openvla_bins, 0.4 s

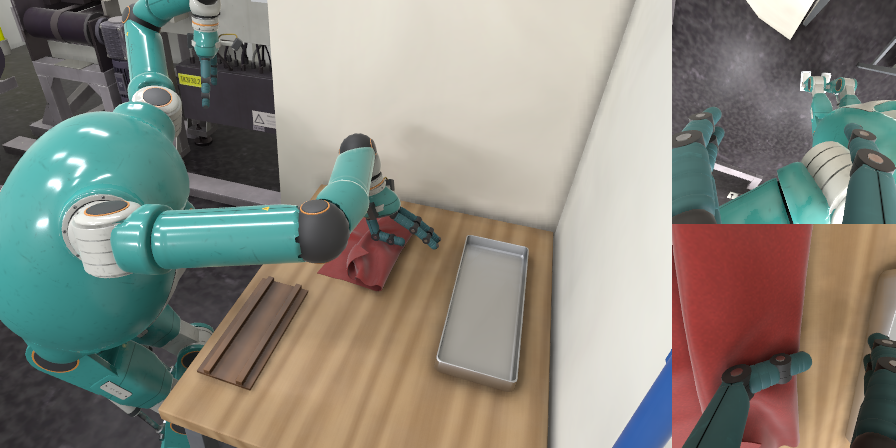R 130 50 1090, 37 83 42, 85 -12 -51, 57, tips 0 17 127, 12 91 138, -12 91 138. L -316 -331 1237, -11 81 58, 14 59 -80, 126, tips 0 75 145, 12 -74 147, -12 -74 147. Base. Camera 1583, 1 -80 -60

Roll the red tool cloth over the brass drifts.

100 121 137 128 128 128 121 128 128 128 128 128 128 128 128 128 128 128 128 128 128 128 255 128 128 128 128 128 128 128 128 128 128 128 128
